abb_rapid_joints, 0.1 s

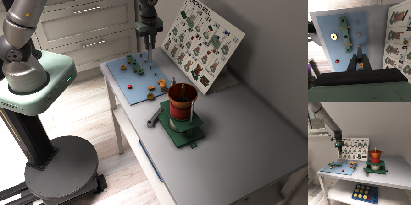R joints -43 31 -1 99 0 50 85, 431 357 139, 0 0 -100, 68 73 0, 17. Torso joints 491. Camera 821 -591 806, -26 66 -71, 93 36 -1
MoveAbsJ [-43.0,31.5,-0.8,98.8,0.4,49.8,85.2], vmax, fine, tool0;
g_MoveTo 17.1;
Set_torso [491.4];

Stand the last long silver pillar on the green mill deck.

MoveAbsJ [-41.1,27.7,-1.1,96.1,0.5,56.4,82.9], vmax, fine, tool0;
g_MoveTo 0.2;
